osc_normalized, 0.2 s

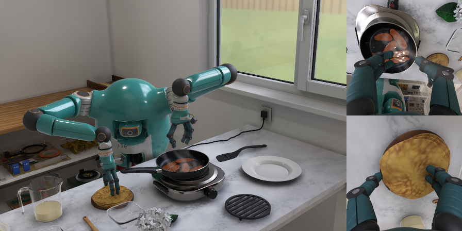R 455 -75 816, 13 7 -99, 89 43 15, 93, tips 0 -56 146, 12 54 147, -12 54 147. L 470 225 1020, -5 -5 -100, 66 -75 0, 45, tips 0 32 145, 12 -30 146, -12 -30 146. Base. Camera 2012 161 1662, -95 3 -32, 4 100 -3

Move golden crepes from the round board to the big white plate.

[-0.007, -0.003, 0.001, 0.000, 0.000, 0.000, -0.36, 0.000, 0.019, 0.000, 0.000, -0.015, 0.000, 0.000, -0.020, 0.000, 0.000, 0.000, 0.000, 0.000, 0.000, 0.000, 0.28, 0.000, 0.000, 0.000, 0.000, 0.000, 0.000, 0.000, 0.000, 0.000, 0.000, 0.000, 0.000]
